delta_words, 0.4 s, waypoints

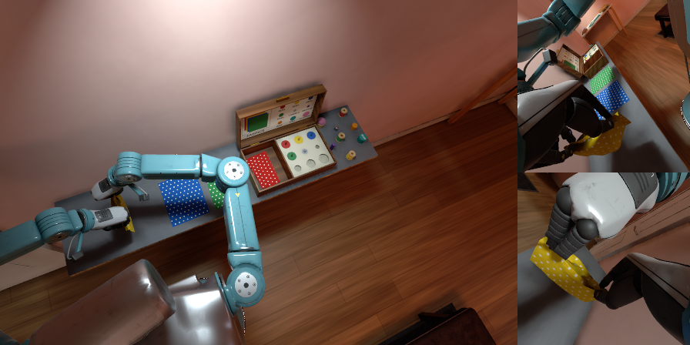R -390 962 305, -9 97 21, -91 0 -41, 0, tips 16 40 123, 17 54 123, 7 45 63. L -342 962 207, -2 100 3, -85 0 -53, 0, tips 15 -36 124, 17 -51 125, 6 -45 64. Base. Camera 1136, 8 92 38, 100 -9 0

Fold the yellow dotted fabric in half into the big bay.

R right 0t500510497i501491496m500500500 Lt501494498i501505498m500500500 B500491500
